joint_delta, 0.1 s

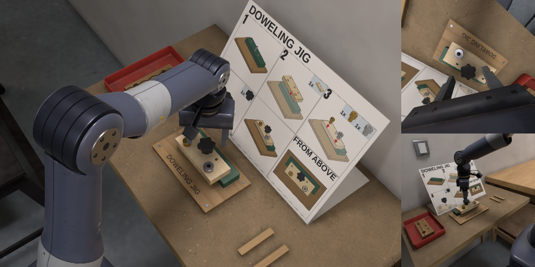R joints -11 26 86 0 67 149, 486 84 100, 1 0 -100, -67 74 0, 66. Torso joints 403. Base. Camera 29 -389 1055, 39 42 -82, 73 -68 0

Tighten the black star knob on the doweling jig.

R498479481500540502500 B500500500
